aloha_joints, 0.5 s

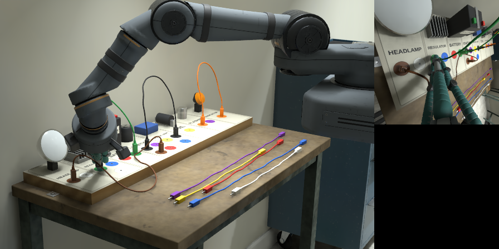R joints -32 -7 76 67 -72 68 25, 656 193 55, 36 -58 -73, 40 -61 68, 14. Torso joints 878. Base. Camera -179 1340 585, 44 -85 -29, -89 -46 1
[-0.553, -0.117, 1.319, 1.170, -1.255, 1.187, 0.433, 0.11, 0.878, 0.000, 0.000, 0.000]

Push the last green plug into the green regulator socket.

[-0.549, -0.119, 1.296, 1.196, -1.244, 1.178, 0.426, 0.23, 0.878, 0.000, 0.000, 0.000]
